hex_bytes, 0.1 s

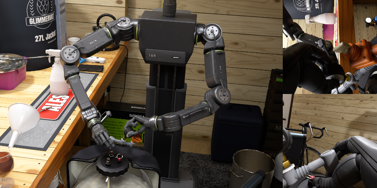R -96 902 1370, 59 66 -46, -4 -55 -84, 39, tips 19 13 104, 20 66 105, 4 63 105, -8 35 50, -18 34 46. L -24 864 1419, -76 61 -22, 49 32 -81, 14, tips 12 -26 104, 20 -51 104, 5 -53 105, -9 -35 47, -18 -35 43. Camera 1762, 2 43 90, 100 -3 0

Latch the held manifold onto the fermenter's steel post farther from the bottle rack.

80080080080080080047E80581C8078008008008008008008017F3824800800800800800800800800800FFF800800800800800800800800800800800800800800800
